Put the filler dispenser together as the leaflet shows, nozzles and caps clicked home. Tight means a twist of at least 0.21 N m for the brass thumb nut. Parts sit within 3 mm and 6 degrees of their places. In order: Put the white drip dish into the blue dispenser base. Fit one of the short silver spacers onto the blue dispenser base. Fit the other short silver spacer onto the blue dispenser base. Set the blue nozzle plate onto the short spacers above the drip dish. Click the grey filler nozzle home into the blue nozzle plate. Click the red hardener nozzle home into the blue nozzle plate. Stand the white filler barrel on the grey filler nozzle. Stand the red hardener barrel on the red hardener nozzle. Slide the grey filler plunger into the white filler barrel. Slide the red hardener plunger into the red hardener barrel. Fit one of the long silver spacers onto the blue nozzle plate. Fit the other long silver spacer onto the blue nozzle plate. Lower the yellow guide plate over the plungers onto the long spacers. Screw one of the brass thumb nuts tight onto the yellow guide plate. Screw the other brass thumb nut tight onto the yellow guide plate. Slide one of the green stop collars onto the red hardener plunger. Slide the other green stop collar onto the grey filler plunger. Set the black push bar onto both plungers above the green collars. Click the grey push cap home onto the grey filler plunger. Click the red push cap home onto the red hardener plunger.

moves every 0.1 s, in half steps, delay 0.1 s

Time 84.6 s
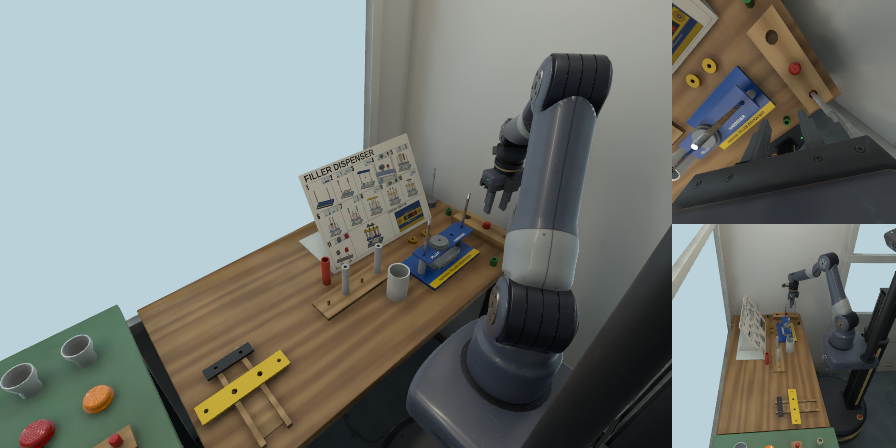C538 R611660466500600500595500531040e591552397

R525558568501480498500
R516562546500482500500
R507558525500486500500
R501534508501492498500
hold
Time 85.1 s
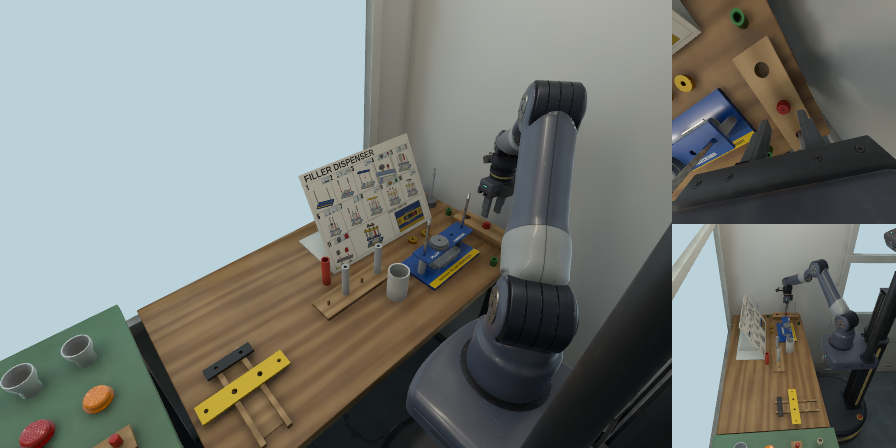C538 R616675479500600499589500546040e596567413

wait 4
R500500497
hold
R500498497
hold
hold
hold
R498522499
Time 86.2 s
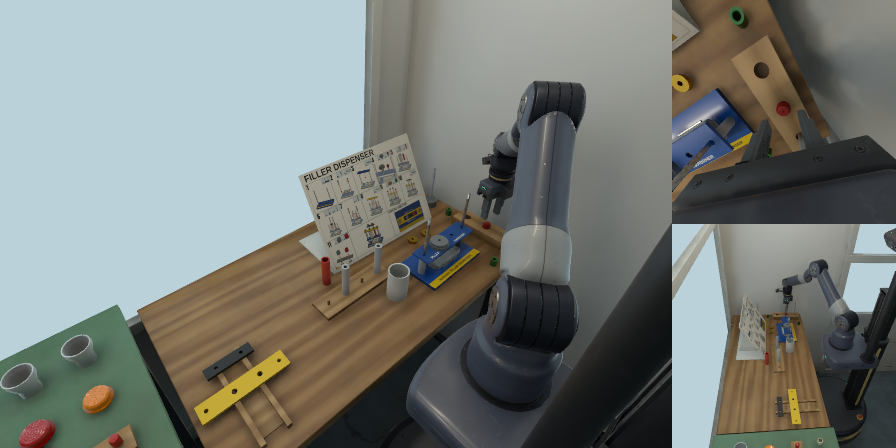C538 R615675479501600500589499546040e596568413

R497542500502500501500
R497544500
R498532499
R500518497
hold
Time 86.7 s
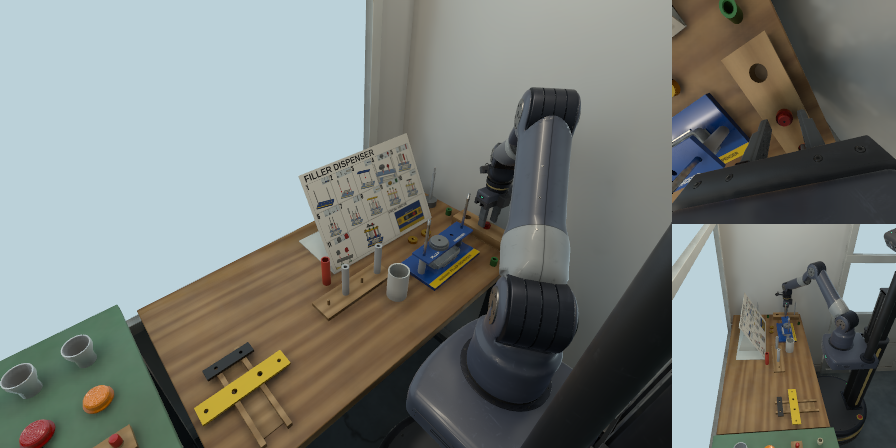C538 R615684479500600501589500546040e597572417

hold
R500498500500500500460
hold
hold
R500498497
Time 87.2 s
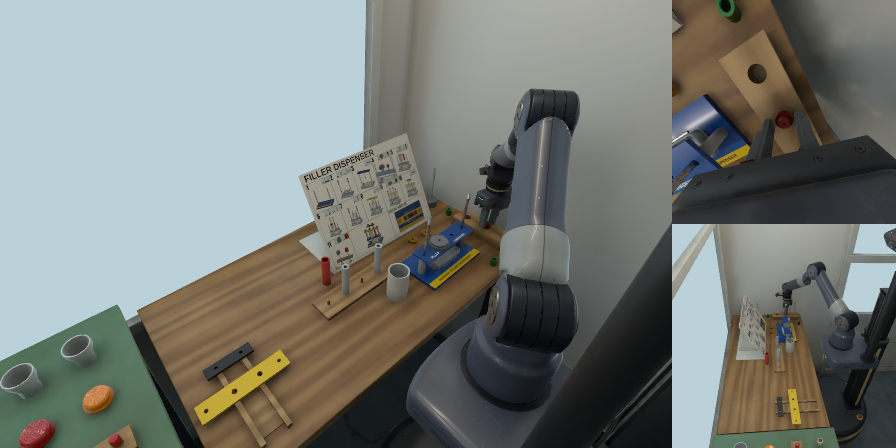C538 R615685479500600501589500546026e597572417

hold
hold
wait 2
R498476499500500500506
R498450499500498500500
R498434496500490500500
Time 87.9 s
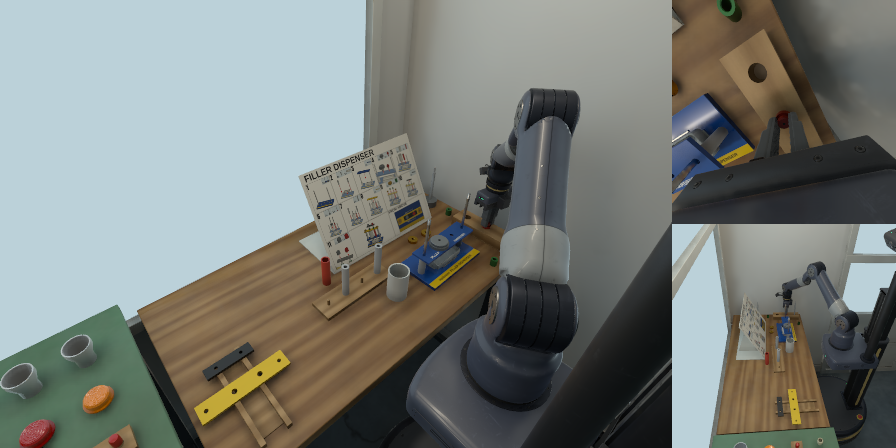C538 R615683479500600501589500546016e597571416

R495432489500480500500
R490436480500470500506
R483446473500466500500
R478458466500466500500
R474470458500466500500
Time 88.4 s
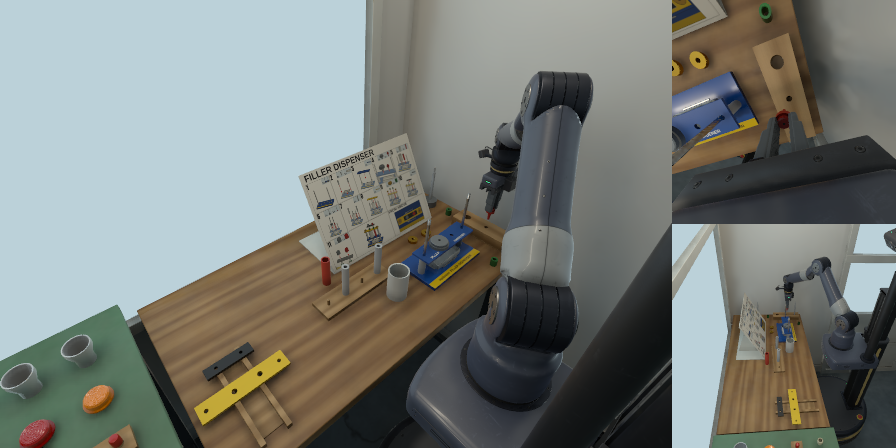C538 R613666475500600501577499563016e594561408

R470478453500464500500
R468484449500464500500
R468490449500466500500
R467492451500466500500
R463492453500464500500
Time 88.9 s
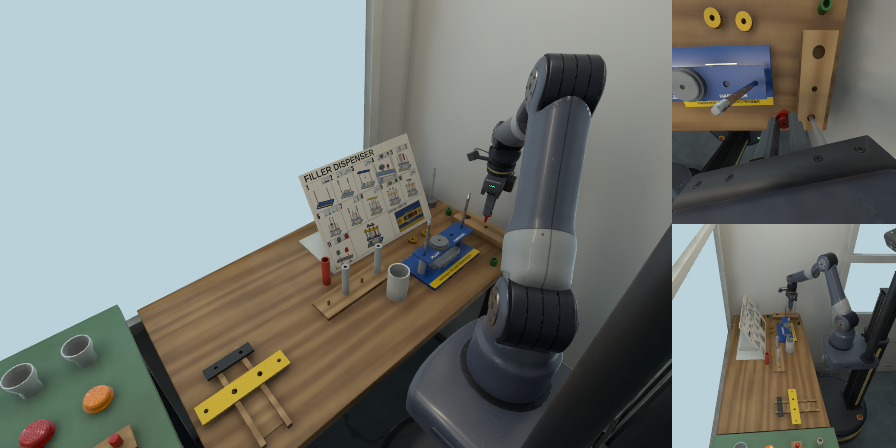C538 R605661463500600501552499585016e589552397

R460492456500464500500
R459492458499466502500
R454492464499466502500
R450494481500466500500
R447496498500464500500
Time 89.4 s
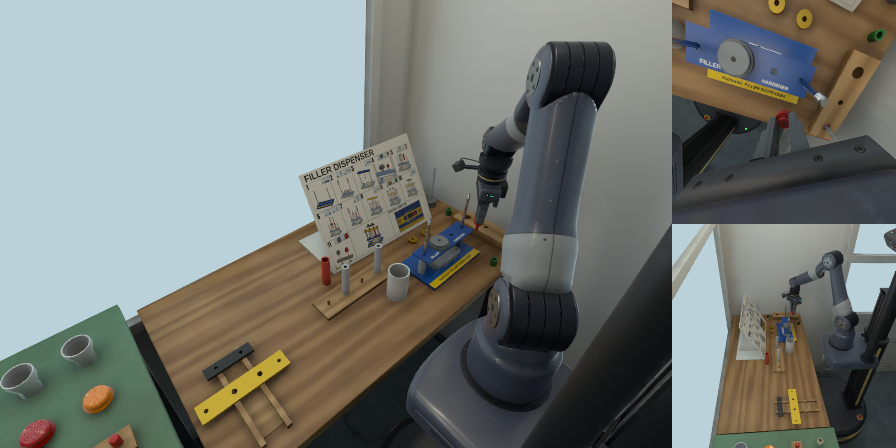C538 R594659451500600501521499598016e584545388

R448500517500464500500
R456508530500466500500
R468520526500470500500
R480526517500476500500
R491518506500486500500
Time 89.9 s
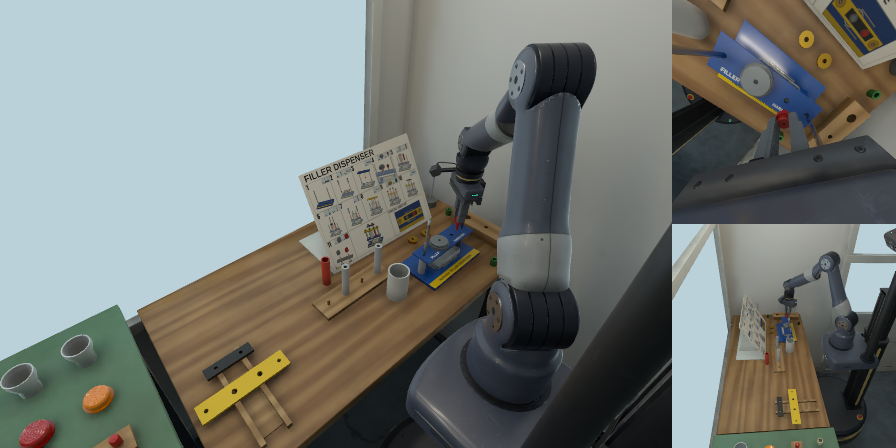C538 R581661456500600501487499599016e579548393

R497506500
hold
hold
R502510501502502501490
R500520503
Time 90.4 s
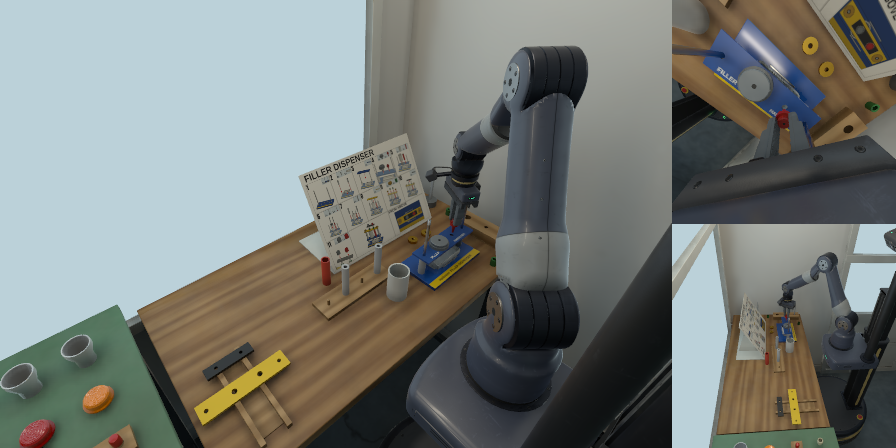C538 R580663456500600501483499599016e578548394

R499524502
R498522499
R501522498
R501522498
R501522498
